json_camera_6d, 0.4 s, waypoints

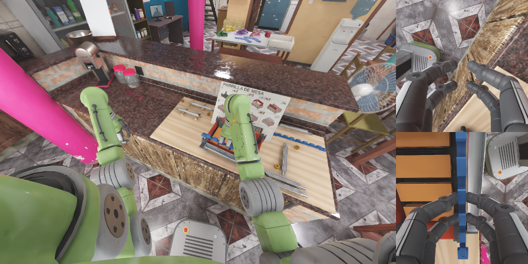R 145 57 687, 0 62 78, -49 68 -54, 5, tips 18 -10 146, 18 11 146, -18 11 146, -18 -11 146. L -385 32 689, 0 62 78, -7 -78 62, 13, tips 19 15 146, 18 -15 146, -18 -15 147, -18 15 146. Base. Camera 1669, 0 -63 -78
{"right": {"position": [0.145, 0.057, 0.687], "rotation": [0.873, 0.380, -0.305, -0.487, 0.683, -0.544], "gripper": 0.005, "thumb": [0.018, -0.010, 0.146], "index": [0.018, 0.011, 0.146], "middle": [-0.018, 0.011, 0.146], "ring": [-0.018, -0.011, 0.146]}, "left": {"position": [-0.385, 0.032, 0.689], "rotation": [-0.998, 0.054, -0.044, -0.070, -0.781, 0.620], "gripper": 0.013, "thumb": [0.019, 0.015, 0.146], "index": [0.018, -0.015, 0.146], "middle": [-0.018, -0.015, 0.147], "ring": [-0.018, 0.015, 0.146]}, "base": [0.000, 0.000, 0.000]}

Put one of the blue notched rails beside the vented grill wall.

{"right": {"position": [0.147, 0.058, 0.689], "rotation": [0.873, 0.378, -0.307, -0.487, 0.683, -0.544], "gripper": 0.000, "thumb": [0.018, 0.016, 0.131], "index": [0.018, -0.026, 0.121], "middle": [-0.018, -0.025, 0.123], "ring": [-0.018, 0.025, 0.124]}, "left": {"position": [-0.385, 0.032, 0.688], "rotation": [-0.998, 0.053, -0.045, -0.070, -0.782, 0.619], "gripper": 0.013, "thumb": [0.019, 0.015, 0.146], "index": [0.018, -0.014, 0.147], "middle": [-0.018, -0.014, 0.147], "ring": [-0.018, 0.015, 0.146]}, "base": [0.000, 0.000, 0.000]}
